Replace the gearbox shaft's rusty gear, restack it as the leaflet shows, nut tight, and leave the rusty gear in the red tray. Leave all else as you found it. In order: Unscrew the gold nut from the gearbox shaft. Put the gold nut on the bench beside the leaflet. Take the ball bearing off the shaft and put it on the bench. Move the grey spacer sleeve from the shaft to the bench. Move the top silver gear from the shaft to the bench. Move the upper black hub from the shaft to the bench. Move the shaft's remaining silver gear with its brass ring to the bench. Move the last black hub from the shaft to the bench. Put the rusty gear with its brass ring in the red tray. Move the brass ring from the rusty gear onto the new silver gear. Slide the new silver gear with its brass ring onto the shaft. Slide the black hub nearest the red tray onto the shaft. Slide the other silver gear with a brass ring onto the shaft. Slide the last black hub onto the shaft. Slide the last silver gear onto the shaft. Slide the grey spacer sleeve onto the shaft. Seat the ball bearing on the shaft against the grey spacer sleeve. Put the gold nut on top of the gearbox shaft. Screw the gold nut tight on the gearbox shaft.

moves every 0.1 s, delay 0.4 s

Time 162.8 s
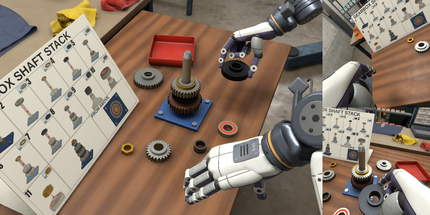C543 R552648434474587457414499550043t513508624i514587625m506545563r490543556l478542551e660603482 L526629332500600500599500483096t515512623i521394624m504394625r487393622l472396602e562615252

R501528500
R501518500
R500508499
hold
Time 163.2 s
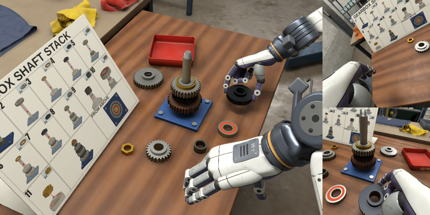C543 R556670435478587455410500544043t513508624i514587625m506545563r490543556l478542551e661605482 L526629332500600500599500483096t515512623i521394624m504394625r487393622l472396602e562615252

hold
hold
R500499500500500500500
hold
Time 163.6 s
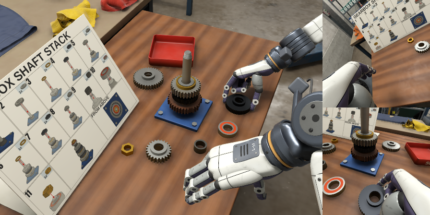C543 R556674435478587455410500543043t513508624i514587625m506545563r490543556l478542551e659607482 L526629332500600500599500483096t515512623i521394624m504394625r487393622l472396602e562615252

hold
hold
R500498500500500500500
hold
hold
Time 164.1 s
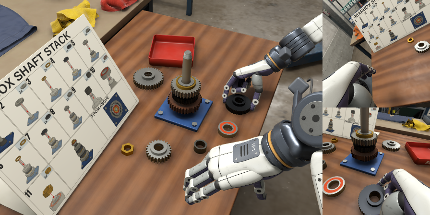C543 R556674435479587455410501543043t513508624i514587625m506545563r490543556l478542551e659607482 L526629332500600500599500483096t515512623i521394624m504394625r487393622l472396602e562615252

hold
Rt503537493i504464494
R500500500t501518498i502482499
Rt500499500i500501500
Rt500498500i500502500
Rt500496500i500504500
Rt501486499i500510500m500499503r500499502l500499502
Ri501512499m500499506r500499504l500499503
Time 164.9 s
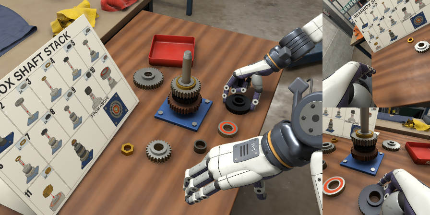C543 R556674435479587455410501543045t513507624i514589625m506545563r490543556l478542551e659607482 L526629332500600500599500483096t515512623i521394624m504394625r487393622l472396602e562615252

Rt502493500i501505500m500500506r500497505l501497504
Rt501500500i501498500m500500506r500499506l501499505
Rm500499505
Rt500502501m500499504r500501503l500500503
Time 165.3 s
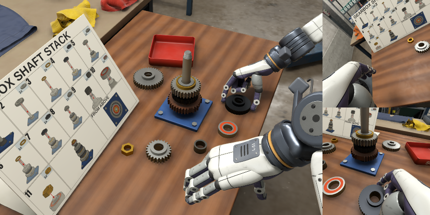C543 R556674435479587455410501543058t514498624i514597626m506545565r490542557l478541552e659607482 L526629332500600500599500483096t515512623i521394624m504394625r487393622l472396602e562615252

Rr500500502
Rr500500502l500500502
hold
R500498500
